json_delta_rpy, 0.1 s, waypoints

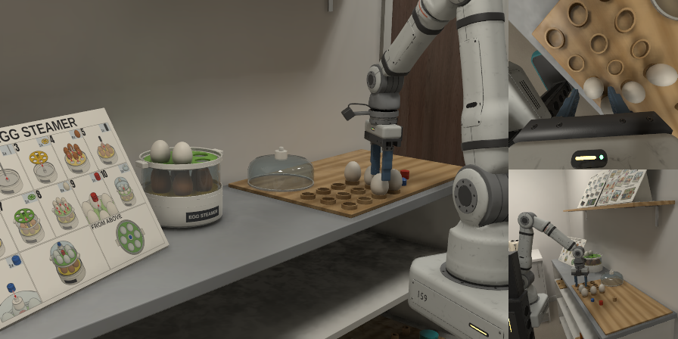R 37 -390 72, 1 0 -100, -20 -98 0, 54. Base. Camera 998 974 477, -41 -88 -24, -91 42 0

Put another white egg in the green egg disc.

{"arm": {"position": {"x": -0.3, "y": -1.0, "z": -15.2}, "rotation": {"roll": -0.1, "pitch": 0.0, "yaw": 0.0}}, "base": {"forward": 0.5, "left": -0.1, "turn_left": 0.0}}
